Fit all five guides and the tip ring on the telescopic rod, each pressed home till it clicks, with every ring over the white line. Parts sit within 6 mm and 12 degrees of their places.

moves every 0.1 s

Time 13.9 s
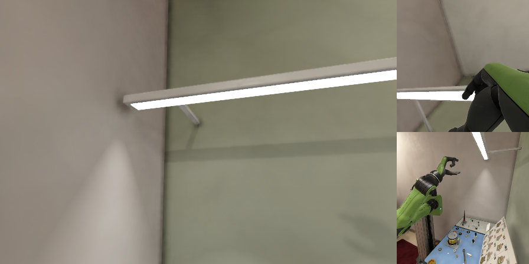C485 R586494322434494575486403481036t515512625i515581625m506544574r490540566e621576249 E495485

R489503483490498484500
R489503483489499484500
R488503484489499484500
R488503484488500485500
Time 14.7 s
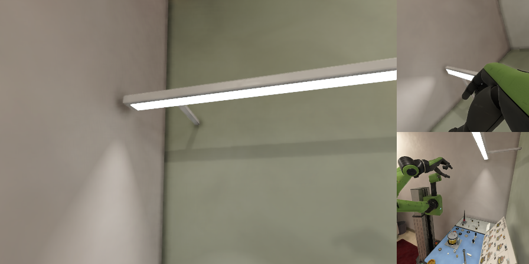C485 R579501307443547567446417513036t515512625i515581625m506544574r490540566e614550224 E495485

R486500486487502488500
R488499490489502490500
R490497494492501493500
R493496497496501496500
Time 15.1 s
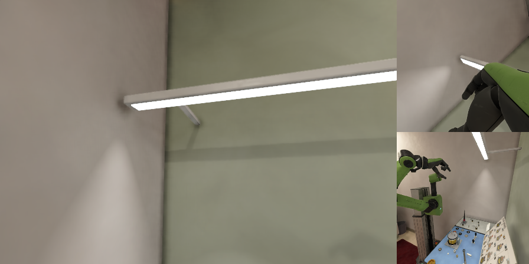C485 R575503302451563561437427525036t515512625i515581625m506544574r490540566e608540218 E495485

hold
hold
R497494503
hold
E497507
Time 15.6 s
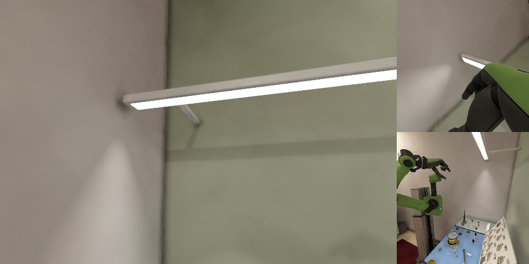C485 R575503301452563560437427526036t515512625i515581625m506544574r490540566e607539217 E495485

E489529
E477561
E464595
E454622
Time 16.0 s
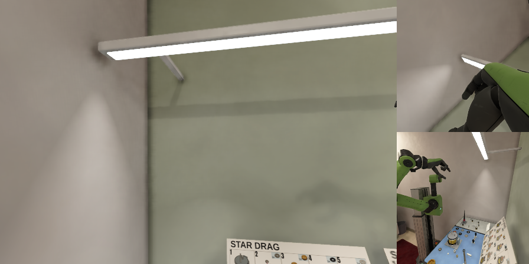C501 R568497305446563555434427519036t515512625i515581625m506544574r490540566e608533224 E489500

E447639
E446641
E450630
E460606
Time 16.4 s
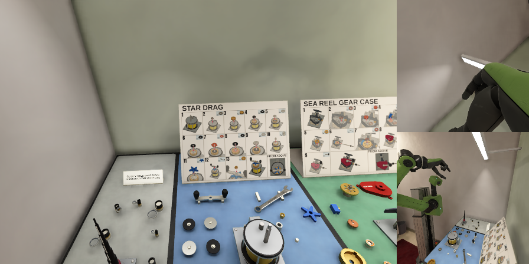C534 R549483316435563542432427504036t515512625i515581625m506544574r490540566e606518246 E477533

E473571
hold
hold
hold
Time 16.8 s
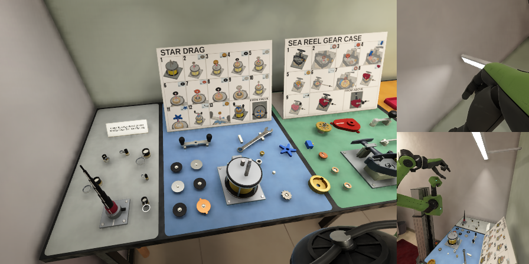C545 R543478320432563538432427500036t515512625i515581625m506544574r490540566e604514254 E473544

hold
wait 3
B500500502
B499500507
B498500513
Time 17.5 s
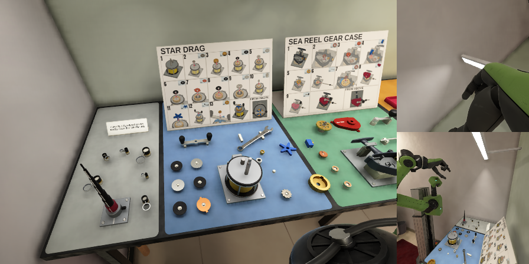C545 R543478320432563538432427499036t515512625i515581625m506544574r490540566e604514254 E473544

B497500519
B495500525
B494500531
B493500537
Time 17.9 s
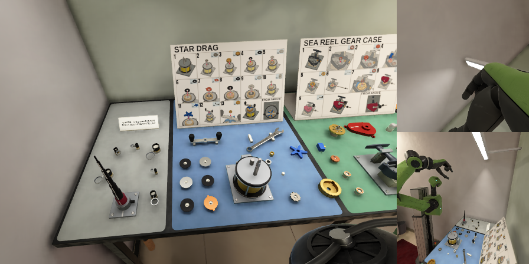C545 R543478320432563538432427500036t515512625i515581625m506544574r490540566e604514254 E473544

B492500543
R495494502 B491500548
B490500553
B489499558
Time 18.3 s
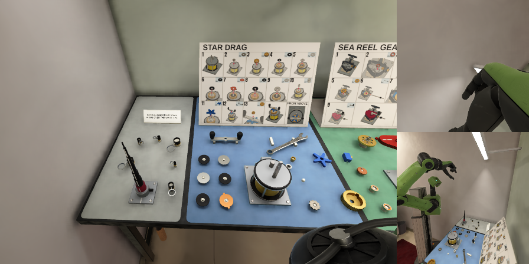C545 R543478320432563538432427500036t515512625i515581625m506544574r490540566e604514254 E473544

B488499563
B487499567
B487499570
R495494501 B486499574
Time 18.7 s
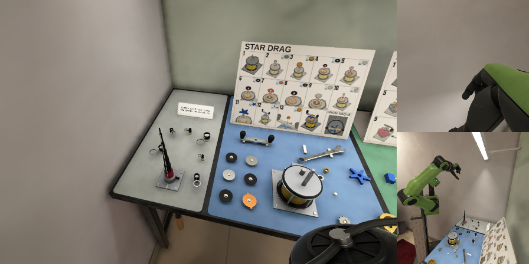C545 R543478320432563538432427500036t515512625i515581625m506544574r490540566e604514254 E473544

B485499577
B485499581
B484498586
B483498587
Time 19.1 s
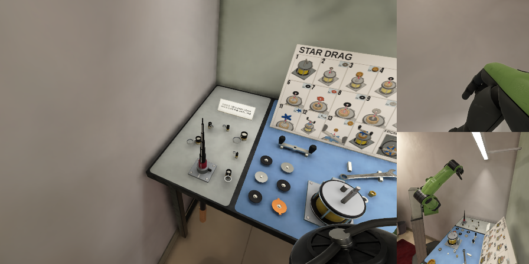C545 R543478320432563538432427500036t515512625i515581625m506544574r490540566e604514254 E473544

B483498585
B483498586
B484498587
B484498587
